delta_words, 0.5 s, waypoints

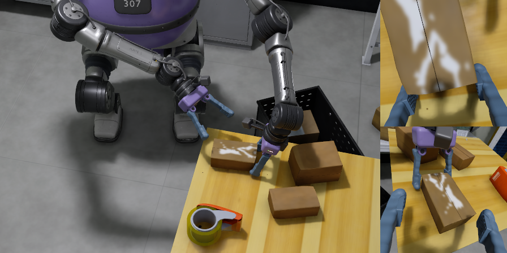R 85 1401 1210, 67 45 -59, -66 0 -75, 100. L 204 1479 1142, -30 95 4, 15 0 99, 78. Camera 2042, 0 76 65, 100 0 0

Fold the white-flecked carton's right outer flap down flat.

R left 62 up 33 away 29 tipaway 0 L right 29 near 14 ccw 7 open 22
